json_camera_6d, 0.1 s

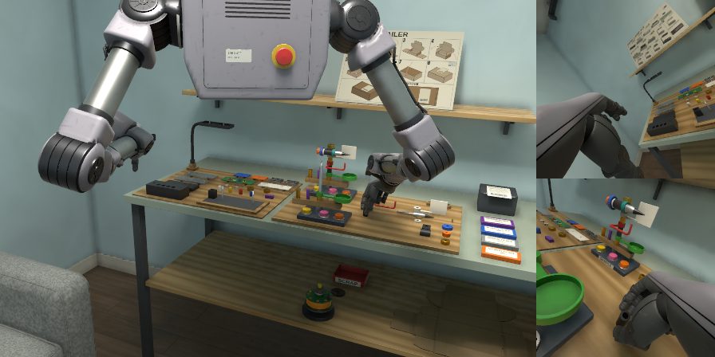R 329 102 1550, -31 90 31, 6 -30 95, 25, tips 15 26 124, 22 67 126, 5 66 126, -11 40 66, -27 38 60. L -385 -75 1355, -8 67 74, 9 74 -67, 96, tips 15 12 123, 26 -105 124, 5 -106 125, -16 -106 122, -40 -102 103. Base. Camera 1377, 2 -95 -30
{"right": {"position": [0.329, 0.102, 1.550], "rotation": [-0.948, -0.316, -0.040, 0.061, -0.303, 0.951], "gripper": 0.025, "thumb": [0.015, 0.026, 0.124], "index": [0.022, 0.067, 0.126], "middle": [0.005, 0.066, 0.126], "ring": [-0.011, 0.040, 0.066], "little": [-0.027, 0.038, 0.060]}, "left": {"position": [-0.385, -0.075, 1.355], "rotation": [0.993, -0.012, 0.120, 0.089, 0.741, -0.665], "gripper": 0.096, "thumb": [0.015, 0.012, 0.123], "index": [0.026, -0.105, 0.124], "middle": [0.005, -0.106, 0.125], "ring": [-0.016, -0.106, 0.122], "little": [-0.040, -0.102, 0.103]}, "base": [0.000, 0.000, 0.000]}

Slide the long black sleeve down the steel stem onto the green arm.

{"right": {"position": [0.329, 0.102, 1.550], "rotation": [-0.948, -0.316, -0.040, 0.061, -0.303, 0.951], "gripper": 0.017, "thumb": [0.015, 0.030, 0.124], "index": [0.021, 0.061, 0.126], "middle": [0.005, 0.060, 0.126], "ring": [-0.012, 0.041, 0.066], "little": [-0.027, 0.038, 0.060]}, "left": {"position": [-0.385, -0.075, 1.355], "rotation": [0.993, -0.012, 0.119, 0.089, 0.741, -0.665], "gripper": 0.096, "thumb": [0.015, 0.012, 0.123], "index": [0.026, -0.105, 0.124], "middle": [0.005, -0.106, 0.125], "ring": [-0.016, -0.106, 0.122], "little": [-0.040, -0.102, 0.103]}, "base": [0.000, 0.000, 0.000]}
